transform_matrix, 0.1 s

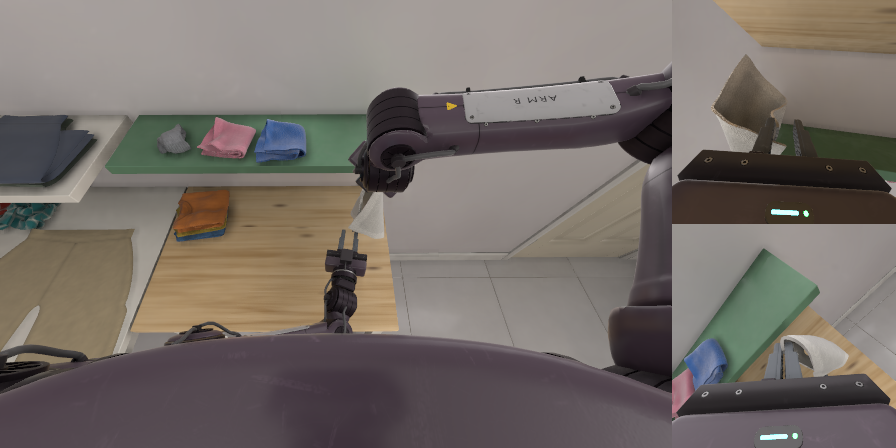R 533 -85 416, 69 -4 -72, -50 -74 -44, 3. L 487 -42 188, 98 -14 -11, 14 99 0, 26. Base. Head 0 58. Camera 125 -2 837, 53 0 -85, 0 -100 0
right matrix: 0.516 -0.504 0.692 0.533 -0.669 -0.742 -0.042 -0.085 0.535 -0.442 -0.720 0.416; gripper: 0.003
left matrix: -0.105 0.142 0.984 0.487 0.016 0.990 -0.141 -0.042 -0.994 0.001 -0.106 0.188; gripper: 0.026
base: 0.000 0.000 0.000
head: -0.001 1.013

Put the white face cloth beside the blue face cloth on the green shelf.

right matrix: 0.516 -0.503 0.693 0.533 -0.668 -0.743 -0.043 -0.085 0.537 -0.441 -0.720 0.416; gripper: 0.006
left matrix: -0.107 0.143 0.984 0.506 0.017 0.990 -0.142 -0.045 -0.994 0.002 -0.108 0.191
